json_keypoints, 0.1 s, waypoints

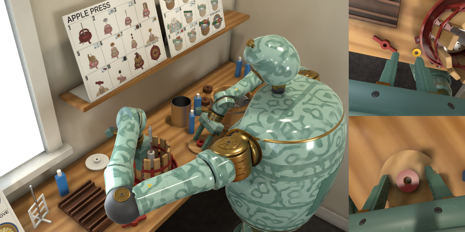R 389 -92 31, 20 46 -87, 91 -40 -1, 60. L 374 310 180, 1 0 -100, 0 -100 0, 28. Base. Camera -287 916 1057, 51 -63 -59, -77 -63 1
{"right": {"points": [365.5, -147.3, 134.7, 352.9, -76.1, 30.9, 425.6, -108.3, 30.5]}, "left": {"points": [372.9, 310.0, 300.4, 373.6, 286.5, 180.3, 373.6, 334.4, 180.5]}, "base": [0.0, 0.0, 0.000]}

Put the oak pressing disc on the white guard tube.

{"right": {"points": [364.8, -147.9, 134.3, 379.2, -87.8, 30.9, 399.5, -96.8, 30.9]}, "left": {"points": [372.7, 309.2, 300.3, 373.7, 286.7, 180.1, 373.6, 334.5, 180.6]}, "base": [0.0, 0.1, 0.000]}
